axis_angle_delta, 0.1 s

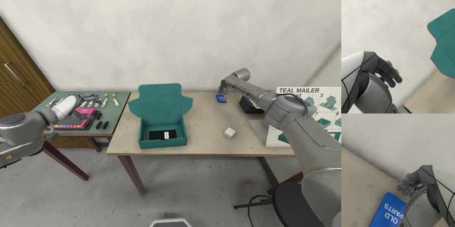R 875 -414 896, 0 3 -100, 99 -12 0, 93, tips 10 -3 134, 25 106 135, 6 105 135, -12 106 132. L 582 329 1043, 56 -32 -77, -66 38 -64, 59, tips 12 -13 134, 25 -89 135, 7 -89 135, -11 -89 132. Base. Camera 138 -3 1423, 73 -3 -69, -5 -100 0

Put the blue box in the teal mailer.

right position: 0.0 0.0 -1.9; rotation: -0.31 -0.92 -0.25 0.2; gripper: 9.4; thumb: 0.0 0.0 0.0; index: 0.0 0.0 0.0; middle: 0.0 0.1 0.0; ring: 0.0 0.1 0.0
left position: 0.0 0.0 0.0; gripper: 6.0; thumb: 0.0 0.0 0.0; index: 0.0 0.0 0.0; middle: 0.0 0.0 0.0; ring: 0.0 0.0 0.0
base: 0.0 0.0 0.0
